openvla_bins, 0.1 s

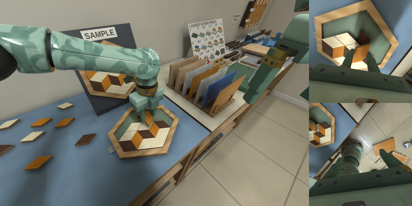R 239 -15 223, 0 73 68, 100 -5 5, 110. L -26 51 461, -2 74 67, 77 -42 48, 37. Base. Camera 420, 0 -73 -68

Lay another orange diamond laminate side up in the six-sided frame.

128 128 128 128 128 128 255 145 127 131 128 129 129 1 128 128 128
